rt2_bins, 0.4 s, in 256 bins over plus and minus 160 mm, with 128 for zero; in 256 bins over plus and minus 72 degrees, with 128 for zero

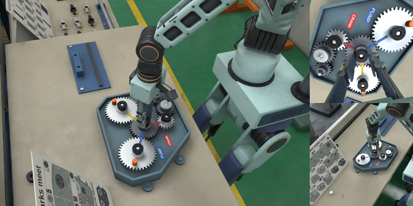R 391 20 100, 1 -1 -100, 74 67 0, 31. Base. Camera 605 551 828, -27 -60 -75, -94 34 7

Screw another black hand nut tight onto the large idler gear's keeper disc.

0 128 127 128 129 127 44 221 128 128 128
